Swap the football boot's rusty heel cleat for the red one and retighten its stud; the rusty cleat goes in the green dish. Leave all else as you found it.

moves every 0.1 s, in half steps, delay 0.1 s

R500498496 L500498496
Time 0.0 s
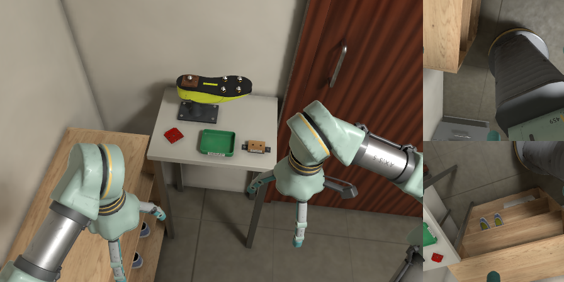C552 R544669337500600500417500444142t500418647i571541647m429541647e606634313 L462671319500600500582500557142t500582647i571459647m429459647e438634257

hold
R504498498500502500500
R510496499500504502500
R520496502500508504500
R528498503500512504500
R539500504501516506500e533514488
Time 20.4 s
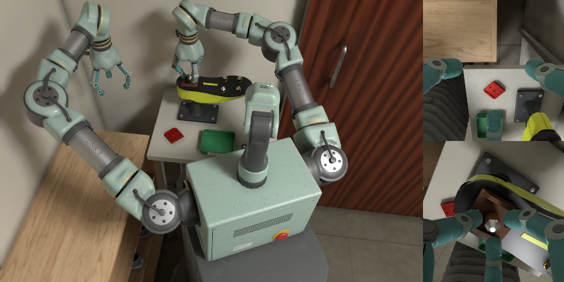C552 R487718486500600500598500481026t500478647i518510646m482510646e553663460 L426705462500600500461500592071t500544646i538478647m462479647e408659395

R502498498500644500500
R504498498500644500500
R504498498500642500500
R504498498500642500500
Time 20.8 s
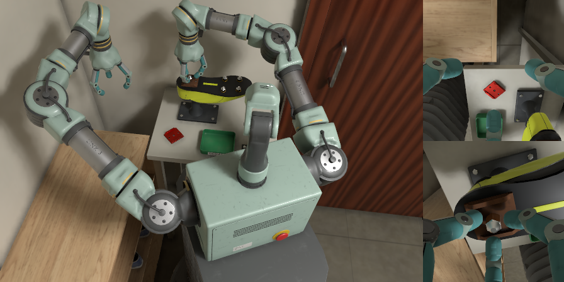C552 R487718486500600500554500416026t500478647i518510646m482510646e553666461 L426705462500600500461500592071t500544646i538478647m462479647e408659395

R502498498500642500500
R502500498500642500500t500504498i495497498m504497498
R502500498500642500500t500502500i499499500m501499500
R504500498500642500500t500505498i495497498m505497498e495524507
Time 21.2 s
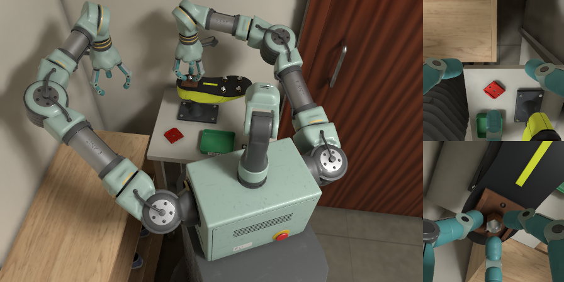C552 R487718486500600500477500403022t500480646i516509646m484509645e553667462 L426705462500600500461500592071t500544646i538478647m462479647e408659395

R504502498500642500500t500509497i490494495m511494495
R504502498500642500500t500501500i498499500m502499500
R504502498500642500500t500496502i504503502m496503502
R504502498500644500500t500494503i506505504m493504504
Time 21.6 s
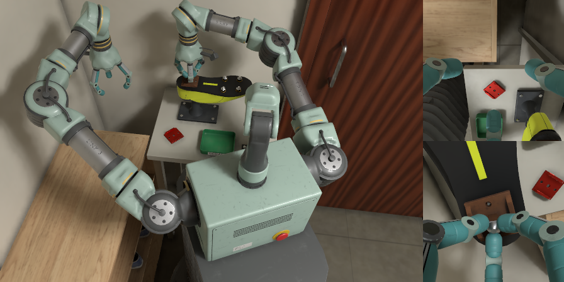C552 R487718486500600500414500449012t500485645i512506644m488507644e553670463 L426705462500600500461500592071t500544646i538478647m462479647e408659395

R504504498500636500500t500501501i504503502m496502502
R504502498500598500500t500504501i501501501
R502500498500554502500t500506500
R502500498t500505500
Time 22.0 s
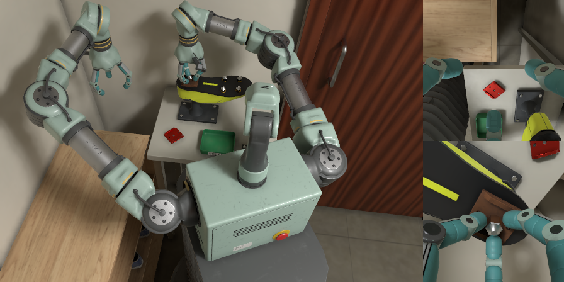C552 R487719486500600500401500516020t500484647i517510647m483510647e553673464 L426705462500600500461500592071t500544646i538478647m462479647e408659395

R502500498500498502500t500506500i500499500
R504500498500456500500t500504498i495496498m505497498
R502500498500412500500t500512493i485491492m515491492
R502498500500376500500t500520487i475486483m525485483
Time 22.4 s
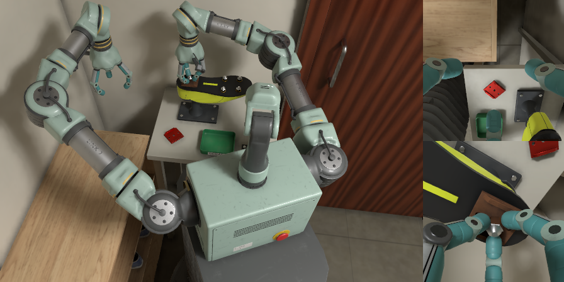C552 R487719485500600500400500510014t500488647i514508646m486509646e553673464 L426705462500600500461500592071t500544646i538478647m462479647e408659395

R500496500500362500500t500524483i472484478m528483478
R500494498500356500500t500524484m527484479 L502498498
R500494498500356500500m526484480
R502494496500356502500t500523485
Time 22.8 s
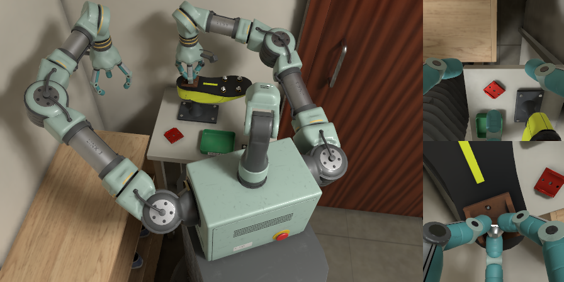C552 R487720486500600500421500439009t500489645i512506645m489508644e553671463 L426705462500600500461500592071t500544646i538478647m462479647e408659395

R502492496500356502500
R502492496500356502500
R502492496500356500500
R502492496502358500500e493492495
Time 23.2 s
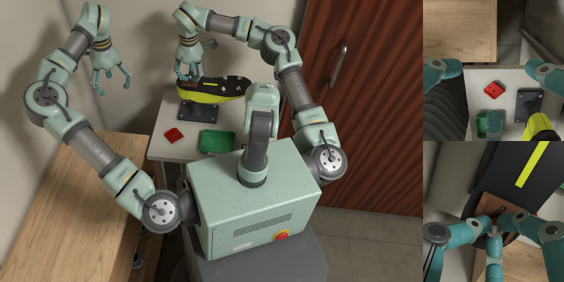C552 R487720486500600500490500400009t500489645i512506645m489508644e554668462 L426706462500600500461500592071t500544646i538478647m462479647e408659395

R504492496502358500500e494496497
R504492496500358502500
R504492496500358500500
R506490495500358500500
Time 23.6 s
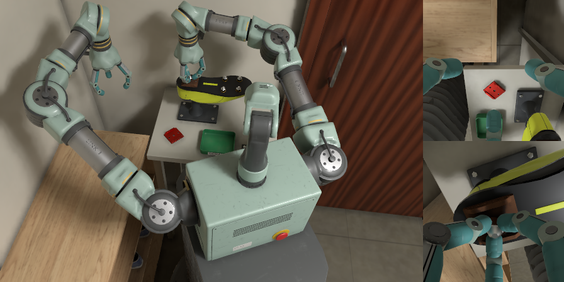C552 R487720486500600500565500424009t500489645i512506645m489507644e553667462 L426706462500600500461500592071t500544646i538478647m462479647e408659394

R506490495500358500500
R506490495500358500500m525483480
R506490497500358500500
R506490497500358502500
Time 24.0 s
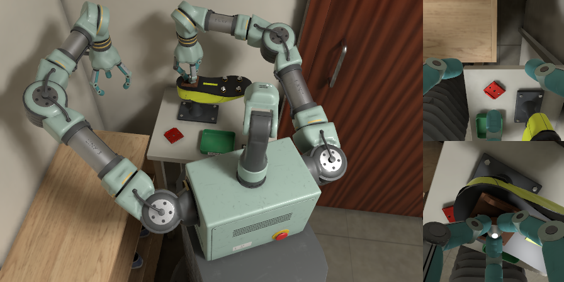C552 R486720486500600500600500494009t500489645i512506645m489507644e553665461 L426706462500600500461500592071t500544646i538478647m462479647e408659394

R506490497500356502500
R506490499500358502500
R506488499502358500500
R506488499502358500500
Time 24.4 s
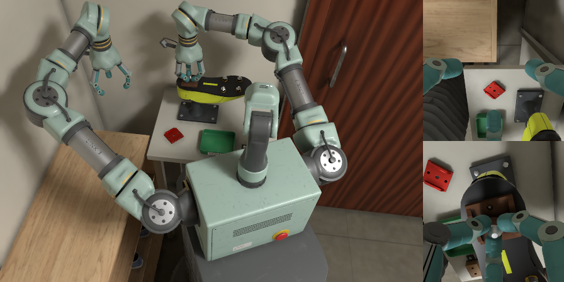C552 R486720485500600499573501568009t500489646i512506645m488507644e553663460 L426705462500600500461500592071t500544646i538478647m462479647e408659394

R506488499502358500500
R506488501500358502500
R506488501500366502500
R504488502500402502500
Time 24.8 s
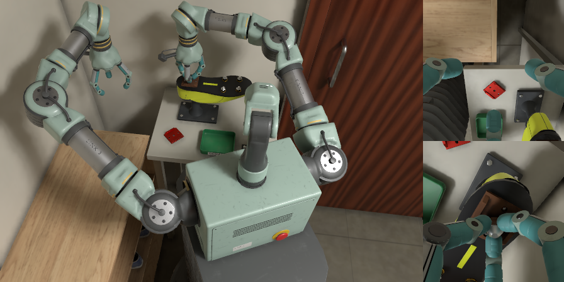C552 R487720485500600499502501600009t500489645i512506645m488507644e553662460 L426705462500600500461500592071t500544646i538478647m462479647e408659395

R504488502502446500500
R504488502502480500500
hold
hold
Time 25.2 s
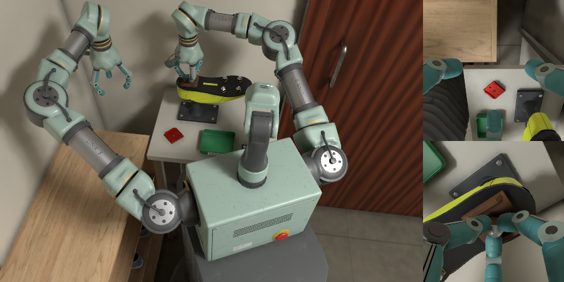C552 R487719485500600499468501595009t500489646i512506645m488507644e553662459 L426705462500600500461500592071t500544646i538478647m462479647e408659395

Ri474485480m525482480
Rt500512493i486492491m513490491
R504486502t500501500i499500500m501500500
Rt500499500i501501500m499501500
R504486500t500498500i502502500m498502500
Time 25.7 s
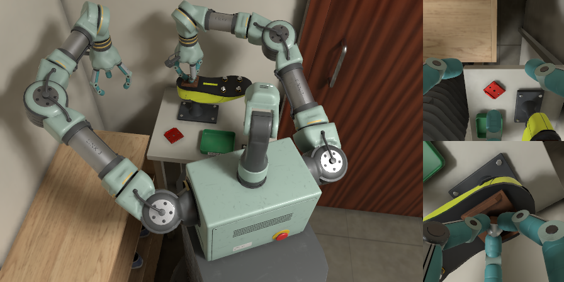C552 R487719485500600499468501595012t500487647i513506645m487507645e553662459 L426706462500600500461500592071t500544646i538478647m462479647e408659395

R504490500500526500500t500498499i503502500m497502500
R502496500500568500500t500497499i503502500m497502500
R502498500500610500500t500495499i501501500m499501500
R502498498500634500500t500495500i502501501m498501501e497516506
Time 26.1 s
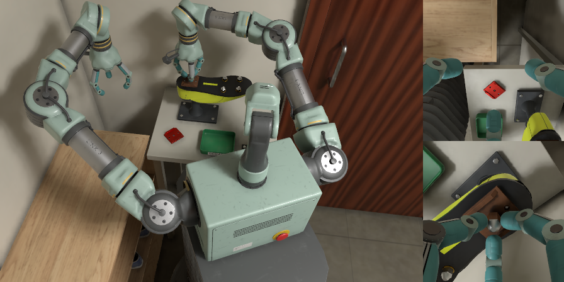C552 R487718486500600500488500599019t500484646i516508645m485509645e553661459 L426705462500600500461500592071t500544646i538478647m462479647e408659395

R504498498500642500500i502502501m498501501
R504498498500644500500t500498501m497501501
R504498498500644500500
R504498498500644500500
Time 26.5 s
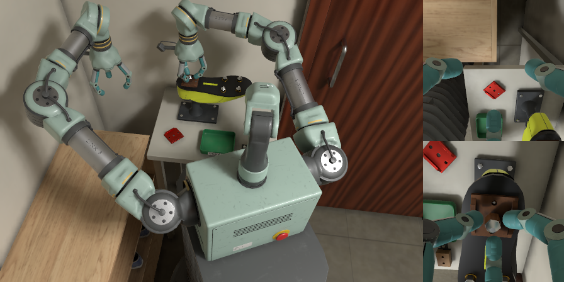C552 R487718486500600500562500578025t500479646i518510646m483510646e553662460 L426705462500600500461500592071t500544646i538478647m462479647e408659395

R504498498500644500500
R504498498500644500500
R504498498500644500500
R504498498500644500500
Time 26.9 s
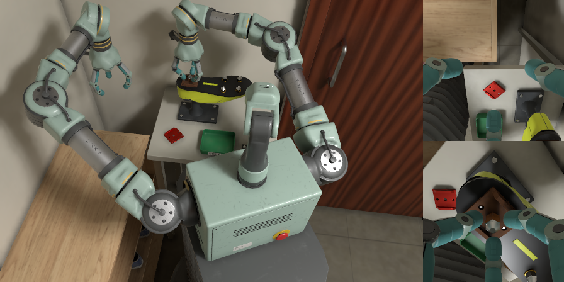C552 R487718486500600499600500508025t500479647i518510646m482510646e553663460 L426706462500600500461500592071t500544646i538478647m462479647e408659395

R504498498500644500500
R502498498500644500500
R502496498500644500500
R502496498500644500500e493518505
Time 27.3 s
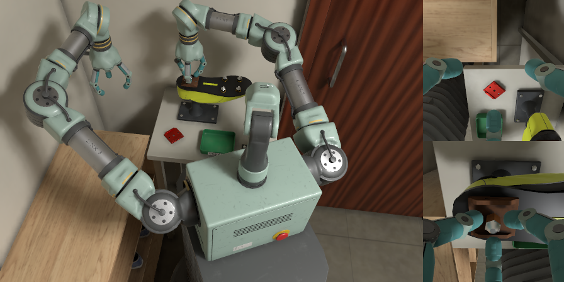C552 R487718486500600500574500433026t500479647i518510646m482510646e553664461 L426705462500600500461500592071t500544646i538478647m462479647e408659395

R504498498500644500500
R504498498500644500500
R504500498500644500500t500502500i499499500m501499500
R502498498500644500500t500507498i493496497m507496497
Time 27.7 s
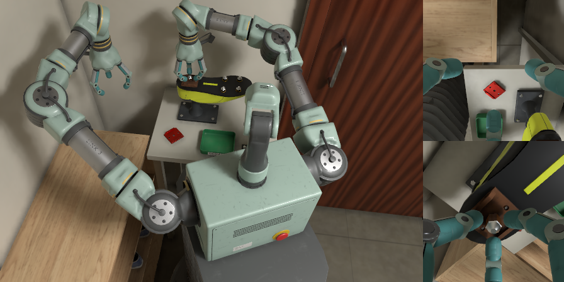C552 R487718486500600500502500400025t500479647i518510646m482510646e553667462 L426705462500600500461500592071t500544646i538478647m462479647e408659395

R504500498500644500500t500502499i498499499m502499499
R504500498500644500500t500506498i492496497m508496497
R504502498500644500500t500497501i503502502m497502502
R504502498498646500500
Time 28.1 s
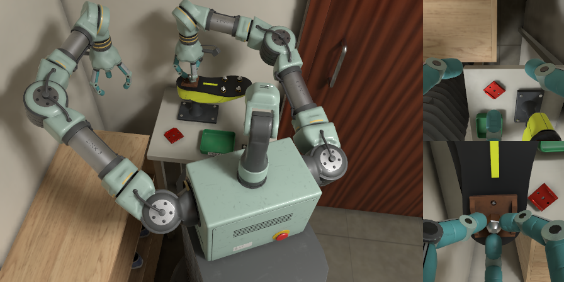C552 R487718486500600500429500430014t500484645i512507644m487507644e553668462 L426705462500600500461500592071t500544646i538478647m462479647e408659395

R502502498500646500500
R502500498500644500500m498501501e493526505
R502502498500620500500t500504500i497498500m503498500
R504502498500576500500i496498500
